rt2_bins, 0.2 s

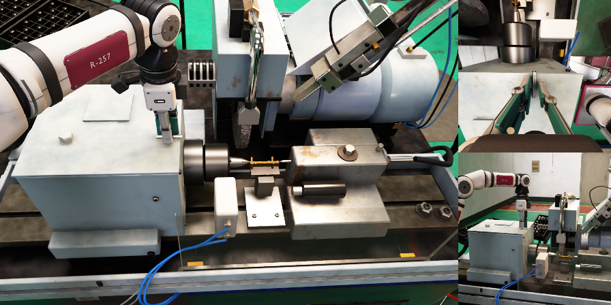R 649 -277 1299, 1 0 -100, -100 -1 -1, 14. Camera 149 -351 1813, 65 -7 -76, -6 -100 5

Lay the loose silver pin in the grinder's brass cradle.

0 128 128 127 128 128 128 225
